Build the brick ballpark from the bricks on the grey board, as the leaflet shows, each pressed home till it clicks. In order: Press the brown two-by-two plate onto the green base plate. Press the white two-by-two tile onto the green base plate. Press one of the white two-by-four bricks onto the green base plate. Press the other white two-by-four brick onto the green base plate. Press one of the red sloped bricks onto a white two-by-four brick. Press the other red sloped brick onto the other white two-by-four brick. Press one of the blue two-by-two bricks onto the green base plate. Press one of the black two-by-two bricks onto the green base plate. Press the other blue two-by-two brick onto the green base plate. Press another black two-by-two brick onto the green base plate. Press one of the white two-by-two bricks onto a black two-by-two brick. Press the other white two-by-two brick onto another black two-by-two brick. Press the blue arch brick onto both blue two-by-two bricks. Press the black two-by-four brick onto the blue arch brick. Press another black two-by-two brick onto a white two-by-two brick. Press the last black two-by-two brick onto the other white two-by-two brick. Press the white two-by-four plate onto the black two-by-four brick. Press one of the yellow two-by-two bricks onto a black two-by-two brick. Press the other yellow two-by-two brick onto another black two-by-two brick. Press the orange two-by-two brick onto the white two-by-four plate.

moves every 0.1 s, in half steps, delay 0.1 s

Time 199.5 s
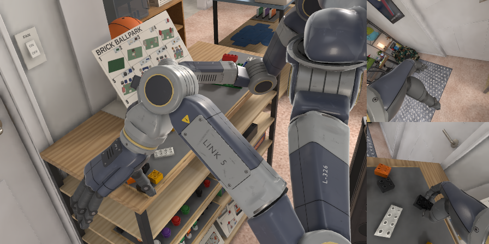C537 R446673471500600501400500496026t515526624i524567625m506566625r490541557l478541552e546643493 L455613348500600500595500530096t515512623i521394624m504394625r487393622l472396602e525604307

R573476572500510500500
R574482574500510498500t501524492r500502499
R573484572500510498500
R574488574500510500500
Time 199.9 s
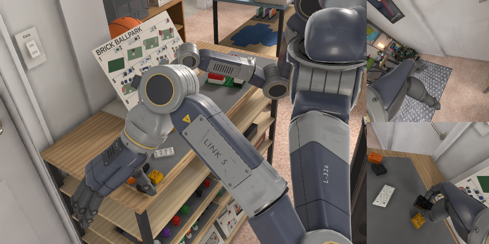C537 R461668486500600500400500504026t515526624i524567625m506566625r490542556l478542551e559648491 L455613349500600500595500530096t515512623i521394624m504394625r487393622l472396602e525604307

R574490574502512500500
R576490573502512498500
R576492573500510498500
R574494574500510498500
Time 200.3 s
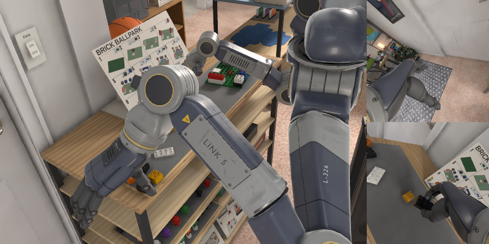C537 R477665502499600500401499513026t515526624i524567625m506566625r490543555l478542551e570651485 L455613348500600500595500530096t515512623i521394624m504394625r487393622l472396602e525604307

R574494574500510500500
R574494574500510500500
R576494573500512498500
R574496574500512498500
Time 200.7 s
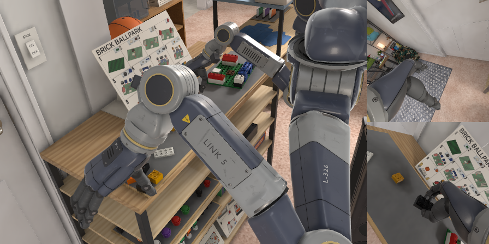C537 R493664518499600500402499521026t515526624i524567625m506566625r490543555l478542551e575652480 L455613349500600500595500530096t515512623i521394624m504394625r487393622l472396602e525604307

R573498572500510500500
R574498574500510500500
R576496573500512498500
R576498573500512498500
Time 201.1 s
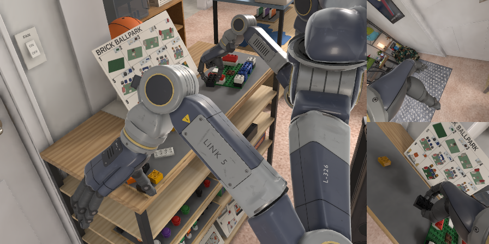C537 R509663534499600500404499529026t515526624i524567625m506566625r490543555l478542551e576652478 L455613349500600500595500530096t515512623i521394624m504394625r487393622l472396602e525604307

R574500574502510500500
R574500574502510500500
R573500572500510500500e504496536
R573502570500508498500
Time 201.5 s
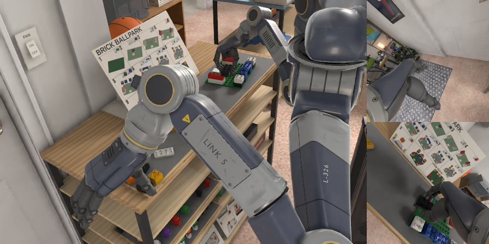C537 R525663550500600500407499537026t515526624i524567625m506566625r490543555l478542551e575652483 L455613349500600500595500530096t515512623i521394624m504394625r487393622l472396602e525604307

R570504566
R558504557500502500500
R545506545
R528512526
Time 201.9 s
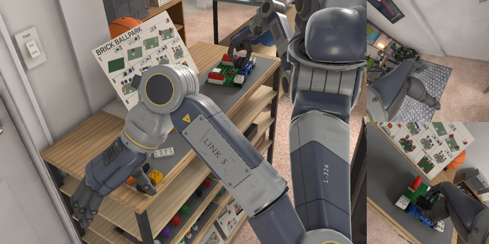C537 R540664564500600500408500540026t514526624i524567625m506566625r490543555l478542551e576650492 L455613349499600500595500530096t515512623i521394624m504394625r487393622l472396602e525604307

R515516511
hold
R502502500
hold
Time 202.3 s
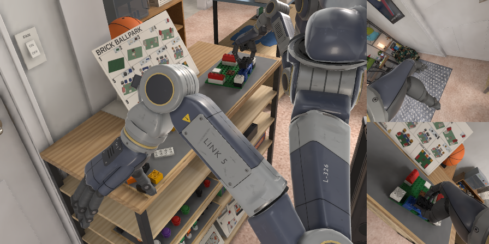C537 R543666568500600500408500540026t514526624i524567625m506566625r490543555l478542551e576650493 L455613349500600500595500530096t515512623i521394624m504394625r487393622l472396602e525604307

hold
R505504495500502500500
R506508490500504500500
R505508493
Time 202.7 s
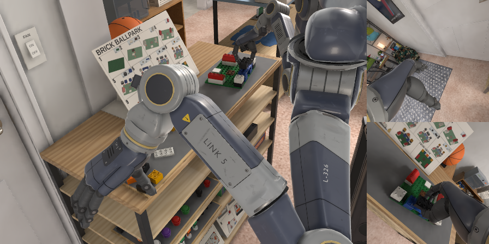C537 R544667567500600500409500541026t514526624i524567625m506566625r490543555l478542551e576650493 L455613349500600500595500530096t515512623i521394624m504394625r487393622l472396602e525604307

R503506497
R502506500
R502506500
R502506500
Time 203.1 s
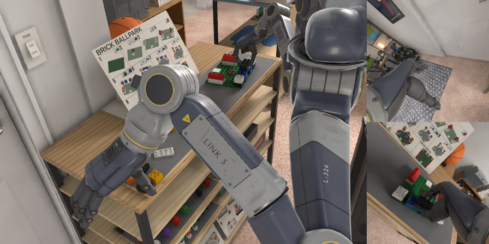C537 R544669567500600500409500542026t515526624i524567625m506566625r490543555l478542551e576650491 L455613349500600500595500530096t515512623i521394624m504394625r487393622l472396602e525604307

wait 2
R502510500t504535486i498481493m499482492r500500501
R502514500t505543479i497477491m499477489
R502520500t506544479i497477491
R502526500t506545478
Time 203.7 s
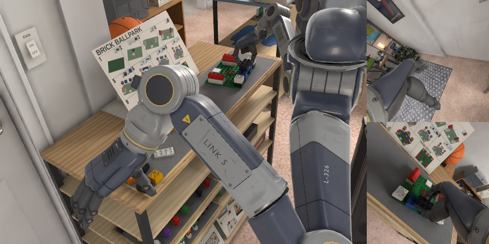C537 R544669567500600501409500542025t514526624i524566625m505566625r490543556l478542551e576650490 L455613348499600500595500530096t515512623i521394624m504394625r487393622l472396602e525604307

R502534500r500500499
R502538502
R502536500
hold
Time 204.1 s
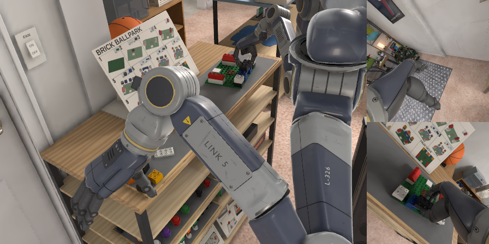C537 R544670567499600502409499542025t514526624i524565624m505565624r490543556l478542551e576650490 L455613348499600500595500531096t515512623i521394624m504394625r487393622l472396602e525604307

hold
R502516502t505536485i498484495m501484494
R504502499t501513497i499495499m500494499
R504500499t500499500i500501500m499500500
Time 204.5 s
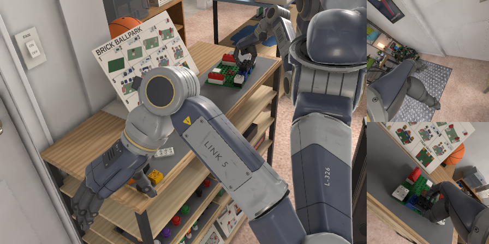C537 R544670567500600501409499542025t514525624i524565624m505565624r490543556l478542551e576651490 L455614348499600500595500531096t515512623i521394624m504394625r487393622l472396602e525604307

Rt499498500i500502500m499502500
Rt500498500i500503500m500503500
Rt500497500i500504500m500504500
R502500500t500489499i500513500m500513500r500498504l500498504
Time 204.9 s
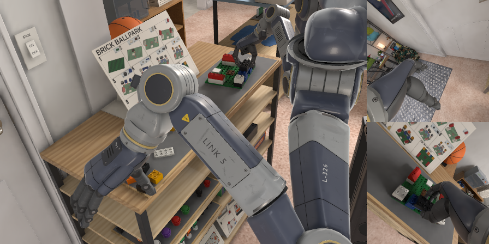C537 R544670567500600500409500542031t514522625i524568625m505568624r490543556l478542551e576651490 L455613349500600500595500530096t515512623i521394624m504394625r487393622l472396602e525604307

Rt500492500m501513501l500499503
Ri500507501m501507501r500498507l501498506
R500500500i500500501r500500504l501500503
Ri500499500m501499500r500500504l500500503
